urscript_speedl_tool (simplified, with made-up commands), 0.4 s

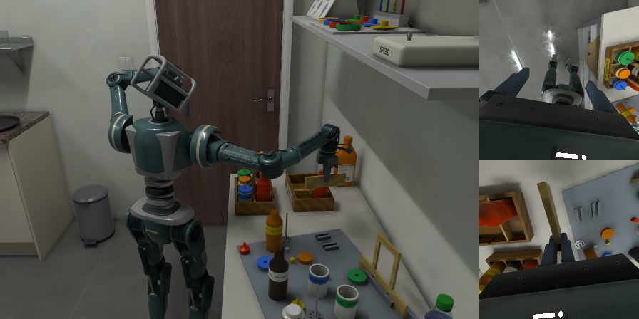R 360 731 1427, 0 100 0, 17 0 -98, 9. L -327 567 1867, 0 100 0, 92 0 -40, 110. Base. Camera 982, 0 41 91, 100 1 0

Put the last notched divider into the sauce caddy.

right: speedl(in_tool([0.028, -0.236, -0.007, 0.01, -0.01, 0.12]), a=5)
right: rq_move(255)
left: speedl(in_tool([0.000, 0.000, 0.000, 0.00, 0.00, 0.00]), a=5)
left: rq_move(0)
set_base([0.000, 0.000, 0.000])
